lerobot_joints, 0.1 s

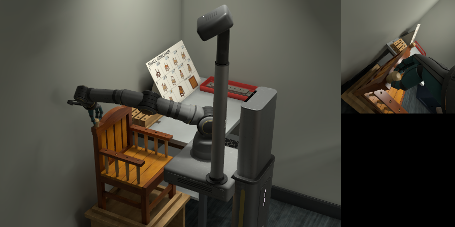R joints -33 66 -43 40 2 85 97, 612 63 525, 1 -1 -100, 6 -100 1, 22, tips 6 22 104, 18 55 105, 4 57 105. Torso joints 569. Base. Camera -811 1866 1782, 43 -77 -47, -87 -49 0
{"j1.pos": -32.5, "j2.pos": 66.1, "j3.pos": -43.1, "j4.pos": 40.3, "j5.pos": 1.6, "j6.pos": 85.3, "j7.pos": 96.8, "grip.pos": 27, "thumb_x.pos": 6.0, "thumb_y.pos": 21.6, "thumb_z.pos": 104.1, "index_x.pos": 18.1, "index_y.pos": 55.1, "index_z.pos": 105.0, "middle_x.pos": 3.8, "middle_y.pos": 57.1, "middle_z.pos": 105.1, "t1.pos": 569.4, "forward.pos": 0.0, "left.pos": 0.0, "turn_left.pos": 0.0}

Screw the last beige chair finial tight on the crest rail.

{"j1.pos": -31.9, "j2.pos": 66.9, "j3.pos": -43.0, "j4.pos": 38.6, "j5.pos": 1.9, "j6.pos": 86.9, "j7.pos": 97.6, "grip.pos": 9, "thumb_x.pos": 17.3, "thumb_y.pos": 38.5, "thumb_z.pos": 100.2, "index_x.pos": 17.0, "index_y.pos": 47.2, "index_z.pos": 103.1, "middle_x.pos": 4.0, "middle_y.pos": 51.9, "middle_z.pos": 103.4, "t1.pos": 569.4, "forward.pos": -0.1, "left.pos": 0.0, "turn_left.pos": 0.0}
